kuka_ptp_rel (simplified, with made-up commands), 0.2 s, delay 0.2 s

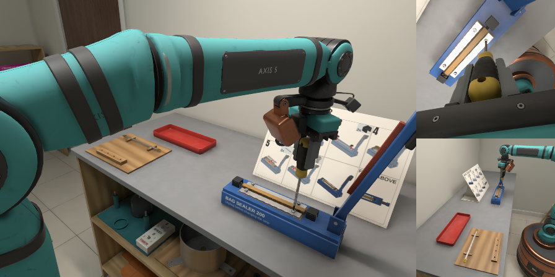R joints 33 -4 95 0 88 -163, 529 -308 225, 1 -1 -100, -77 -64 -1, 31. Base. Camera -42 -281 518, 85 32 -42, 36 -93 2

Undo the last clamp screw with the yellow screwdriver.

PTP_REL {A1 -0.05, A2 0.04, A3 0.10, A4 -0.14, A5 -0.02, A6 22.85}
GRIP(0.4)
